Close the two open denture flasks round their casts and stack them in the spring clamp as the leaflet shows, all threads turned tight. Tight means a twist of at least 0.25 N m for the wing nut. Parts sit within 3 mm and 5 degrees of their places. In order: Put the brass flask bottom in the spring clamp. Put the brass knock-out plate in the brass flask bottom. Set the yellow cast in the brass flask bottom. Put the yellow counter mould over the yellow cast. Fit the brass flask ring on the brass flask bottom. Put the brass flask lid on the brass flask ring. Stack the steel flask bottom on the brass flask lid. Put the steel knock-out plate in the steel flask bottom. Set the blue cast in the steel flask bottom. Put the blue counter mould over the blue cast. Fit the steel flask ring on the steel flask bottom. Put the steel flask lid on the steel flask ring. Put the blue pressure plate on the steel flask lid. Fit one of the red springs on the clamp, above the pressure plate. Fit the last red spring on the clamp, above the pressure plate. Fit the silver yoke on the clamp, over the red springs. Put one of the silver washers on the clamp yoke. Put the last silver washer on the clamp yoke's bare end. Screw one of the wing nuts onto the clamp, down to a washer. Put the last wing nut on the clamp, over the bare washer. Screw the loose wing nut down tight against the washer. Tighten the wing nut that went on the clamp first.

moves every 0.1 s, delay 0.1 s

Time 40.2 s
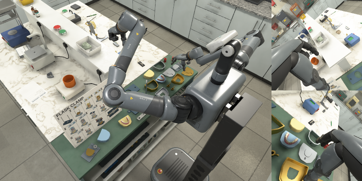C551 R584792542498600501424497565095t517493624i529603625m506605625r482603621e677698504 L474685478499600500565501424051t517502624i527412624m506456575r487460567e475677374

R508541492502495503500m500498500 L485540469500508500500t500491491i500509486
R508534493501496502500t500496499 L486540469500508500500t500489485i500503493
R506525495501497501500 L486539469499508501500t500491492i500501500
R503513497 L485539469499508501500t500488499i499510497m500500498r500500498e516495456
L485539469500508501500t500499497i500501498m500501500r500500499e519492459
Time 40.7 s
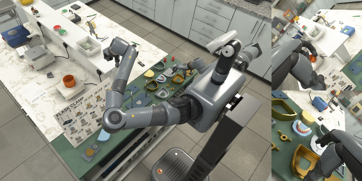C551 R587810538494600503419493559094t517491623i529601625m506603625r482603621e680713498 L466706461497600500553502415031t517486611i527421611m506456575r487460567e480680349

R500500500 L485540468500507500500t500496499i500505499m500500499r500500499e521489463
L485540468500507500500t500504495i501495500m500500501r500500501
L485539469500508501500
L486540470500508501500t500503498
L485540470500507501500
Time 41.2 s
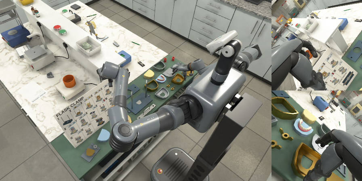C551 R587810537494600504419493559094t517491623i529601625m506603625r482603621e680714498 L457728444495600501539502408029t517485608i527423609m506456575r487460567e491674333

L484539469500507501500
L484539468500508501500
L484540468500508500500
L485540469500508500500
L485539469500507501500
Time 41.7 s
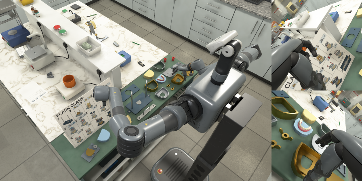C551 R587810537494600504419493559094t517491623i529601625m506603625r482603621e680713498 L449749428495600502526503403030t517485608i527422609m506456575r487460567e495671329

L485539469500507502500
L485539469499508501500
L485540469499508501500
L484540468500508501500
L484540468500508501500
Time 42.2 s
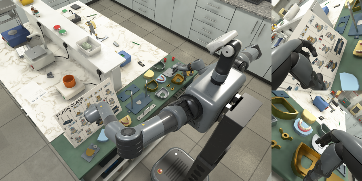C551 R587810537494600504419493559094t517491623i529601625m506603625r482603621e680713498 L441771411493600503512503401030t517485608i527422609m506456575r487460567e493676329

L485539469499508501500
L485539469499508501500
L485539469500508502500
L485539469500508502500
L485539469499508501500
